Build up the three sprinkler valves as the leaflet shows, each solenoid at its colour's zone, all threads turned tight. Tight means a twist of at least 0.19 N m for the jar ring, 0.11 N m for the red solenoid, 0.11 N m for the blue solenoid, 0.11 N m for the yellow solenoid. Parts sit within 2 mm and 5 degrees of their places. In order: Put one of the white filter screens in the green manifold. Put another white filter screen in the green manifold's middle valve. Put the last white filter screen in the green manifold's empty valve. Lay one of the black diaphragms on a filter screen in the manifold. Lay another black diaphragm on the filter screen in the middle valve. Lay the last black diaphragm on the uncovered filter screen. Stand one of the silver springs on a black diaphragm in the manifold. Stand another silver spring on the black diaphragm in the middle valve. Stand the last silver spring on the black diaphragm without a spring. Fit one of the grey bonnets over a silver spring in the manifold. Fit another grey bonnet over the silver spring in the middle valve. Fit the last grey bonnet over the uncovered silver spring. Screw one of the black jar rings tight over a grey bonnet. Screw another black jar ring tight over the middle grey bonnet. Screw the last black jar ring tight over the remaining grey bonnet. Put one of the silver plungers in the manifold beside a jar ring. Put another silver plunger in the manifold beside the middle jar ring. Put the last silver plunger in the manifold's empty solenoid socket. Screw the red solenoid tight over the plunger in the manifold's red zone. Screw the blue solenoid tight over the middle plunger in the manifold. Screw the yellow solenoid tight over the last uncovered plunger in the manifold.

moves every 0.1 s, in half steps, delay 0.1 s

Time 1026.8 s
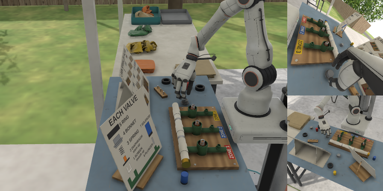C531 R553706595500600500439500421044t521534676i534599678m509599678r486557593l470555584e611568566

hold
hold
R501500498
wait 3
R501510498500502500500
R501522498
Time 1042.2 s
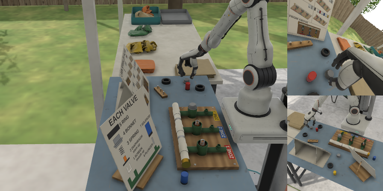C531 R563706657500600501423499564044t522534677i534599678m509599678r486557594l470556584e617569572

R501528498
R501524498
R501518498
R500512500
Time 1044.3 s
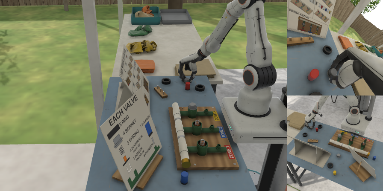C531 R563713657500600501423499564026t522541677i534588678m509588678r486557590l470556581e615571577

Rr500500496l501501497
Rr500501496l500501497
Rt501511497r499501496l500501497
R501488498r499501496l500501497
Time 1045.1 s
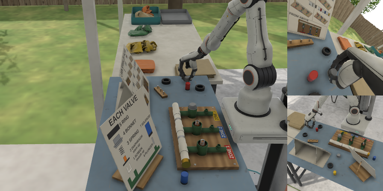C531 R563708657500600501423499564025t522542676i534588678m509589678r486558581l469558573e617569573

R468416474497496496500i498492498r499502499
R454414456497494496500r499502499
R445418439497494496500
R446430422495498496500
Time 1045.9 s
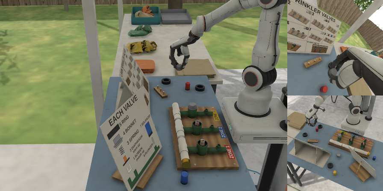C531 R546678633504600499422504562025t522542676i534588679m508588677r485561579l469559572e627563544

R472470396495506497500
R472474394493508497500
R471478393493510497500
R470484391494512495500
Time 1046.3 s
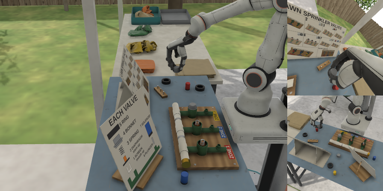C531 R539671610505600497426506567025t522542676i534588679m508589677r485561579l469559572e638564535

R470488391494514495500
R473496392493520497500
R478504392493526497500
R491512396491530496500
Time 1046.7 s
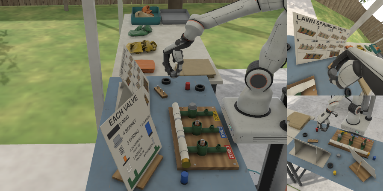C531 R533668587506600493435509575025t522542676i534588679m508588677r485561579l469559572e645565537

R506518399491536496500
R519522403493540497500
R529524405493542497500
R539526412493542497500
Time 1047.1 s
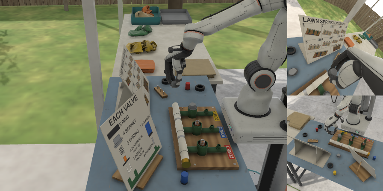C531 R533671565504599488458512590025t522542676i534588679m508588677r485561579l469559572e645565543

R545528413493542497500
R549528415491542496500
R550528417491542496500
R550530422494542495500
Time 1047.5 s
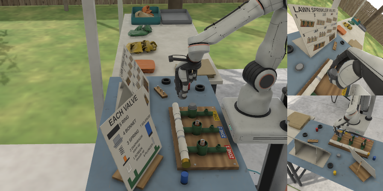C531 R541676546499599485488515598025t522542676i534588679m508588677r485561579l469559572e642565547

R551532425494542495500
R547532434493536497500t500513497
R542532444493530497500
R532530460495522496500
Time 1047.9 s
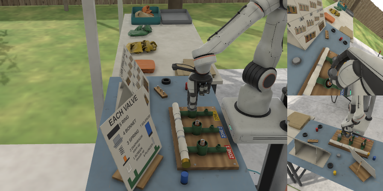C531 R551683530493598483518518597025t522542676i534588679m508589677r485561579l469559572e635564547

R524530472495516496500
R514528484495508496500
R507524494
R505514498496500498500
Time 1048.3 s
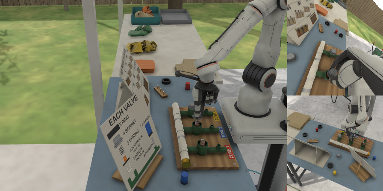C531 R556689523492598483531519593025t521542676i534588679m508589677r485561579l469559572e630563545

R502504501
hold
hold
R500508500
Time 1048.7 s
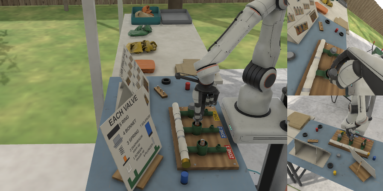C531 R556691523492598482531520593025t521542676i534588679m508589677r485561579l469559572e629563544

R498516499
R499518497
R501516498
R502512501
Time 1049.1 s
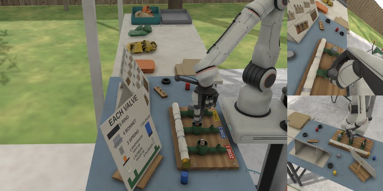C531 R556694522493598482531520593025t521542676i534588679m508589677r485561579l469559572e627563543

R502508505
R501504507
R503502508
R501500503503500499500
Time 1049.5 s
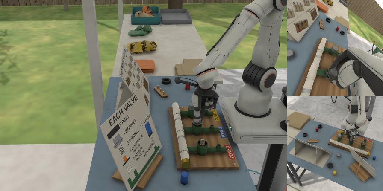C531 R556696523493598482531520593025t521542676i534588679m508589677r485561579l469559572e626563542

R500502500508500497500
R498504495513500495500
R499504493516500494500i499492497m501496499
R498506490519500493500
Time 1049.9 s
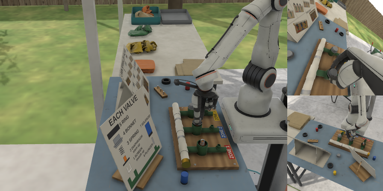C531 R556696523494599487531514594025t521542676i534587678m508588677r485561579l469559572e623564540

R496506489520500494500
R497504492513500495500
hold
R499500502500500500500
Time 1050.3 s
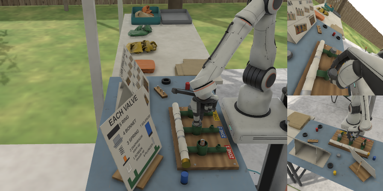C531 R556698521499600500532500595025t521542676i534587678m509589678r485561579l469559572e613565533

hold
Rt502510498i498494499m500496499
Rt501503500i499498500m500499500
Rt500499500i500501500m500501500
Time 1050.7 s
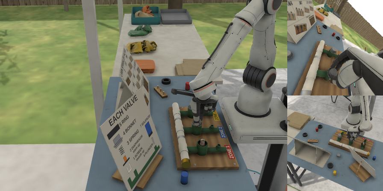C531 R556698521499600500532500595025t521542676i534588678m509589678r485561579l469559572e613565533

Rt500499500
Rt500498500i500502500m500502500
Rt500498500i500502500m500503500
Rt500494500i500507500m500507500r500499502l500499502
Rt500495500i500507499m500508500r501496505
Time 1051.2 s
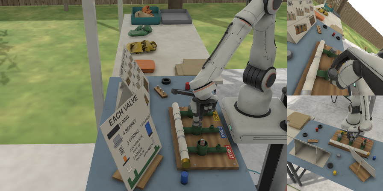C531 R555698521499600500532500595031t520539677i534591679m509592678r485561579l469559572e613565533

Rt501498500r500497508l501497507
Rm500501500r500499505l501498505
Rr500500504l502497505
Rr500500503l501499506
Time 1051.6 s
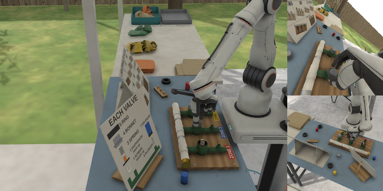C531 R555698521499600500532500595041t521536677i534597678m509598678r486558587l469556578e613565533

hold
Rr500500503
Rr500500503l500500502
Rr500500503
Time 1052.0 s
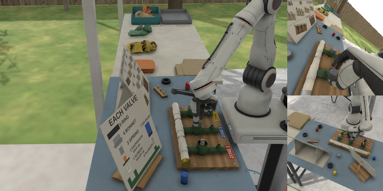C531 R555698521499600500532500595040t521536677i534597678m509598678r486557591l470555584e613565533

Rr500500503
R503498504
R502498505r500500501
hold
hold
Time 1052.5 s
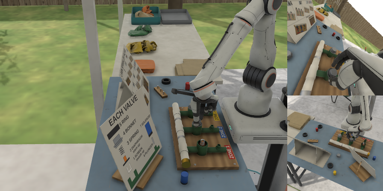C531 R556698522499600500532500595040t521536677i534597678m509598678r486557594l469555585e613565533

hold
R502484501t500498500i499502500m500502500
R499468502
R496460503500498500500
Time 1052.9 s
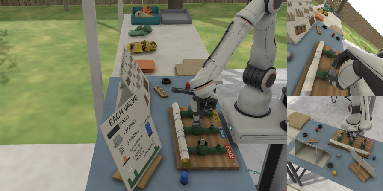C531 R556695522499600500532500595042t521535677i534598678m509599678r486557594l469555585e614565534

R491462505500494500500
R477474507500482500500
R462488511500470500500
R444502516500456500500
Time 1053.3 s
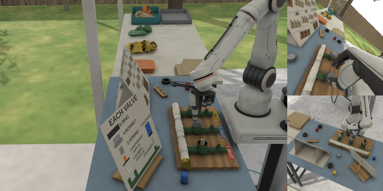C531 R552689523499600500522500597044t521534677i533599678m509600678r486557594l469555585e618564537

R432508519500448500500
R426510521502444501500
R424508520501442503500
R424508520500442504500
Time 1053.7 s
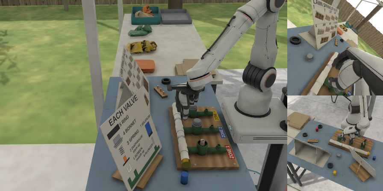C531 R537690526500600500484500599044t521534677i533599678m509600678r486557594l469555585e618564537

R426508521500442504500
R426510521500442504500
R424510520500442504500
R427510519500444504500
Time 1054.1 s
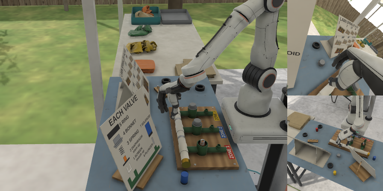C531 R521693530500600500443500582044t521534677i533599678m509600678r486557594l469555585e617564539

R432512519500446504500
R441520517500454504500
R452528513500462504500
R467538509500476504500
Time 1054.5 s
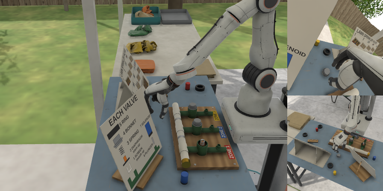C531 R506697534501600500417500556044t521534677i533599678m509600678r486557594l469555585e613565539

R484544506498486504500
R495538502
R502524501
R503510499
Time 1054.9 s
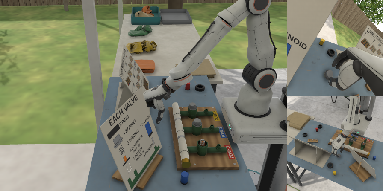C531 R503705535500600500412500547044t521534677i533599678m509600678r486557594l469555585e605566539

R502502501
hold
hold
R502510501
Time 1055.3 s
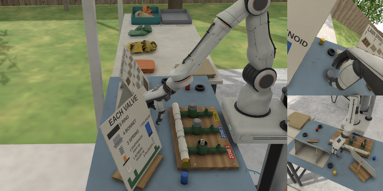C531 R503706535499600500412500548044t521534677i533599678m509600678r486557594l469555585e604567538

R502520501
R502526501
R502524501
R502518501
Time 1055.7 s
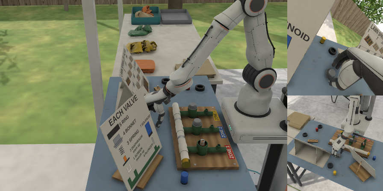C531 R503711535499600500412500547044t521534677i533599678m509600678r486557594l469555585e601568538

R502512501
hold
hold
hold
